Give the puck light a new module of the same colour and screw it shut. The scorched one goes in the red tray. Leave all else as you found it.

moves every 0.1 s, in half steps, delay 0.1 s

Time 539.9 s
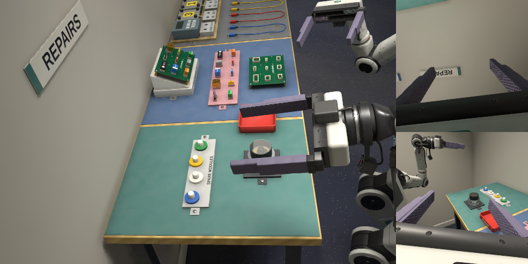C540 R565635484450516415417520552128e625694543 L498608371403516520480501402128e571665326

hold
R500496500 L500496500
R500482500e500482500 L500482500e500482500
R500466500e502466498 L500466500e500466502
R500454500e500456500 L500454500e500454500
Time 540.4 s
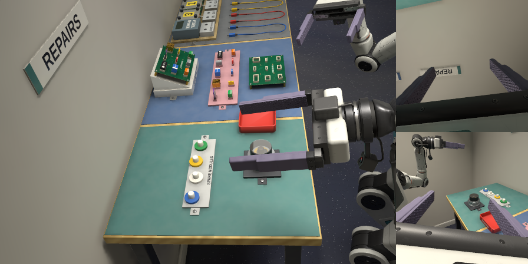C540 R565632484450516415417520552128e625692544 L498605371403516520480501402128e571663326

R500448500e493450505 L500448500e498446496
R500452500e495454506 L500452500e498450496
R500460500e500460500 L500460500e500460500
R500460500e500460498 L500460500e500460500
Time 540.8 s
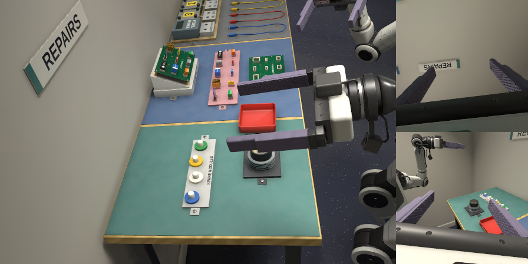C540 R565621484450516415417520552128e624682544 L498594371403516520480501402128e571652325

R500462500e502462498 L500460500e500462500
R500470500e507468495 L500470500e502472504
R500486500e509482493 L500486500e501490506
hold
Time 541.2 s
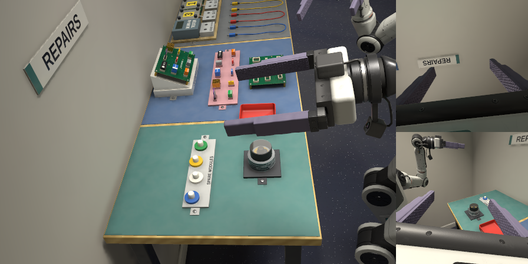C540 R565614484450516415417520552128e625673544 L498586371403516520480501402128e571644326

hold
R500498500
hold
hold
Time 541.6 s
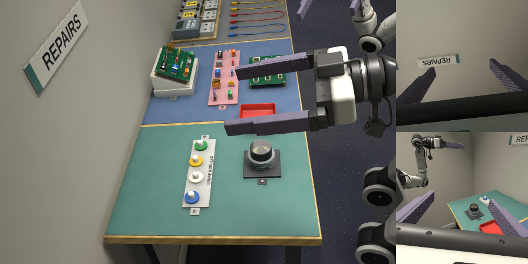C540 R565614484450516415417520552128e625673543 L498586371403516520480501402128e571644326

B501500507
B502500521
L500500498 B504500537
R498500498 L501500496 B506500550
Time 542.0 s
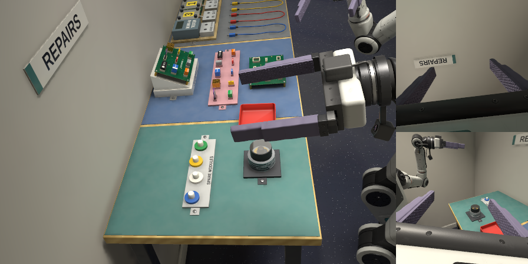C540 R563614481454516413415520548128e622673543 L501586365403516516484501401128e574644324

R498500498 B507500560
L500500498 B507501565
B507501565
B507500560
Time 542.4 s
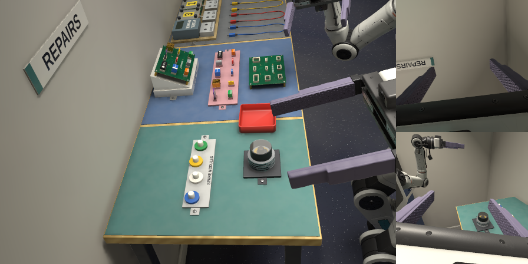C540 R553614466471516406407520532128e601673539 L515586340401516497503501400128e592644315

B506500551
B504500539
L500500500 B502500524
L499500502
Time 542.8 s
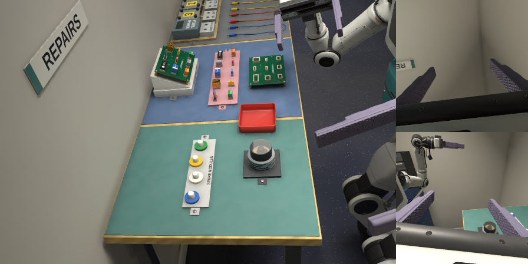C540 R548614453486516402404520518128e583673531 L528586323403516483517501402128e611644310

R500500504 L497500505
hold
R500500500
hold
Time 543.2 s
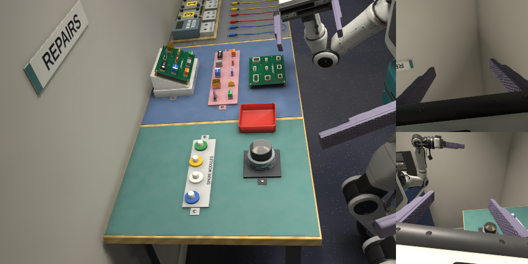C540 R548614453486516402404520517128e582673531 L528586323403516483518501402128e612644309

hold
R496504503504502497460 L498516517506512497460
R492510507508504493460 L493532537515528494460
R487518511513506489460 L491544568518546492460
R482524516518510484500 L492546598516562491461
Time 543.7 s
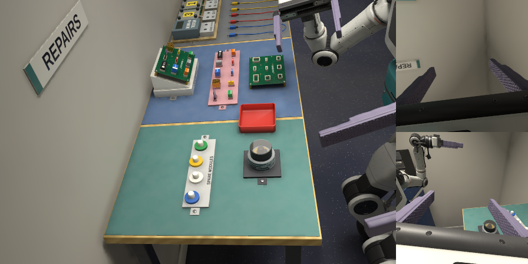C540 R547615454485520403404522519128e581672532 L528590327402519494508506400121e611647311

R475530521524514481460 L497530619506570497500
R471534523528516479460 L504512627494572503500
R469538528531520476460 L512500629482572513500
R467542532534522475460 L517492628470570522500
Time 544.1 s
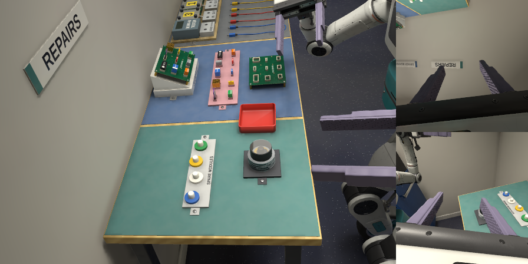C540 R542621458480538410411531533088e578664539 L527597352412522543458511410082e607654315

R466542534534526475500 L521488625460568531500
R468542535533528477466e487434541 L522490619455564537500e453460495
R468542535532528479500e494424549 L520496611448560545500e445450497
R468540535532530479500e489430533 L513504602442556548500e436440501
